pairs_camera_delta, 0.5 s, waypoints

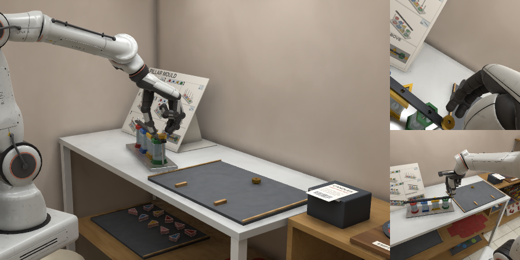R -110 -5 1737, -1 97 23, 90 -9 43, 34, tips 22 39 176, 34 94 178, 9 94 177, -14 57 94, -30 56 85. Base. Camera 1350, 0 -97 -24

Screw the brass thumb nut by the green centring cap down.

position x=+2 y=+0 z=-1 rotation rx=+0.5 ry=-30.9 rz=-7.2 grip=-1 thumb thumb_x=+0 thumb_y=+0 thumb_z=+0 index index_x=+0 index_y=+0 index_z=+0 middle middle_x=+0 middle_y=+0 middle_z=+0 ring ring_x=+0 ring_y=+0 ring_z=+1 little little_x=+0 little_y=+0 little_z=-1 | base forward=+0 left=+0 turn_left=+0.0
